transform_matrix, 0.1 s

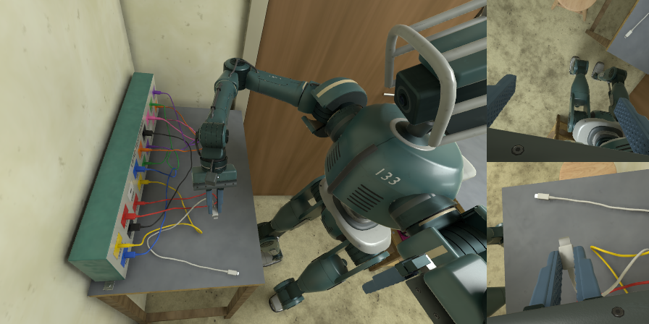R 438 -85 145, 7 48 -88, 99 -13 1, 15. L 340 279 445, 0 0 -100, 0 -100 0, 110. Base. Camera 560 211 740, -33 -55 -76, -93 34 15
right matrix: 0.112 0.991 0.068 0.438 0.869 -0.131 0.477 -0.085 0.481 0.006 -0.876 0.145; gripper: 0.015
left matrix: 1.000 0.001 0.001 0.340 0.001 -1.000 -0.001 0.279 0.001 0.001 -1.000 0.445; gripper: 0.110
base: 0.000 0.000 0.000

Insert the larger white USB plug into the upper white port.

right matrix: 0.430 0.870 0.242 0.455 0.764 -0.493 0.416 -0.113 0.481 0.006 -0.876 0.156; gripper: 0.000
